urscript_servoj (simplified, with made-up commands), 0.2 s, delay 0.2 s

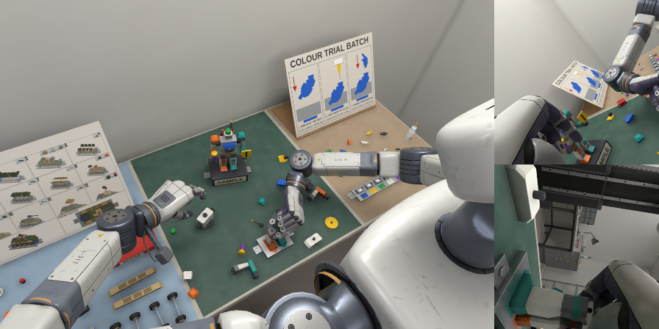R joints 40 28 -72 78 -55 79 11, 364 13 76, -6 88 -48, -99 2 17, 5, tips 11 33 123, 16 60 126, 7 45 62, -10 43 56, -22 42 51. L joints 97 73 -127 111 -4 28 71, 462 204 233, 17 -47 -86, -30 81 -50, 22, tips 15 -21 124, 15 -73 126, 6 -44 74, -10 -40 66, -21 -39 59. Torso joints 804. Base. Camera 40 340 960, 51 -34 -79, -50 -87 5
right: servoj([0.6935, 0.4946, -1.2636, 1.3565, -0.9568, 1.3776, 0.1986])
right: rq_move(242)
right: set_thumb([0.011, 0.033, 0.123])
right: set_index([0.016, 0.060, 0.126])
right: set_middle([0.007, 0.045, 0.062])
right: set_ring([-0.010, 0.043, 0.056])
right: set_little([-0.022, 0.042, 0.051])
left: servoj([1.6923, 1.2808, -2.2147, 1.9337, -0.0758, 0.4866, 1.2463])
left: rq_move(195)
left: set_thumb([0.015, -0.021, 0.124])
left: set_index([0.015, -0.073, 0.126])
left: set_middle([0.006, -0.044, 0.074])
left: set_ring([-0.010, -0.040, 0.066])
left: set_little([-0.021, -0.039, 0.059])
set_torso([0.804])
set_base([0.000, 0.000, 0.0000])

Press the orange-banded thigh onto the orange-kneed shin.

right: servoj([0.6977, 0.4985, -1.2636, 1.3678, -0.9590, 1.3741, 0.2081])
right: rq_move(255)
right: set_thumb([0.016, 0.056, 0.114])
right: set_index([0.020, 0.033, 0.114])
right: set_middle([0.006, 0.045, 0.062])
right: set_ring([-0.011, 0.043, 0.056])
left: servoj([1.6933, 1.2811, -2.2152, 1.9344, -0.0764, 0.4863, 1.2471])
left: set_middle([0.006, -0.044, 0.075])
set_base([0.000, 0.000, -0.0001])
